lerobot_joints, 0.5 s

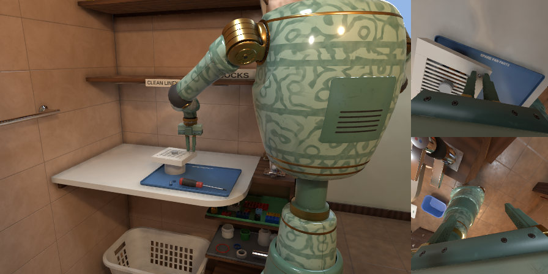R joints 54 49 -89 139 89 -110 113, 239 -169 201, 0 0 -100, 21 -98 0, 110. L joints 51 33 -59 59 86 -91 -155, 519 320 106, 1 -1 -100, -38 -93 1, 16. Torso joints 501. Base. Camera -780 511 514, 95 -19 -26, -20 -98 0
{"right_j1.pos": 54.2, "right_j2.pos": 48.9, "right_j3.pos": -88.6, "right_j4.pos": 138.6, "right_j5.pos": 89.4, "right_j6.pos": -110.1, "right_j7.pos": 112.9, "right_grip.pos": 100, "left_j1.pos": 50.6, "left_j2.pos": 33.5, "left_j3.pos": -59.5, "left_j4.pos": 59.0, "left_j5.pos": 86.1, "left_j6.pos": -91.2, "left_j7.pos": -155.4, "left_grip.pos": 15, "t1.pos": 500.6, "forward.pos": 0.0, "left.pos": 0.0, "turn_left.pos": 0.0}

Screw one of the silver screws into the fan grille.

{"right_j1.pos": 54.1, "right_j2.pos": 48.9, "right_j3.pos": -88.6, "right_j4.pos": 138.4, "right_j5.pos": 89.1, "right_j6.pos": -110.0, "right_j7.pos": 112.8, "right_grip.pos": 100, "left_j1.pos": 50.2, "left_j2.pos": 33.4, "left_j3.pos": -59.3, "left_j4.pos": 59.3, "left_j5.pos": 85.5, "left_j6.pos": -91.0, "left_j7.pos": -86.8, "left_grip.pos": 15, "t1.pos": 501.6, "forward.pos": -0.1, "left.pos": 0.0, "turn_left.pos": 0.0}
